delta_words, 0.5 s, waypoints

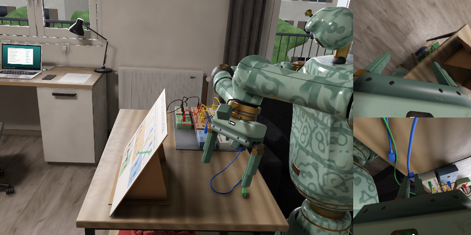R 269 498 1030, 14 85 51, -97 1 25, 14. L 128 345 595, -19 97 -16, -62 1 79, 110. Base. Camera 582, 2 36 93, 100 -6 0

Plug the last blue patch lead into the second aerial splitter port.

R left 32 up 31 away 33 tipnear 19 ccw 28 tipleft 1 close 14 B500500500
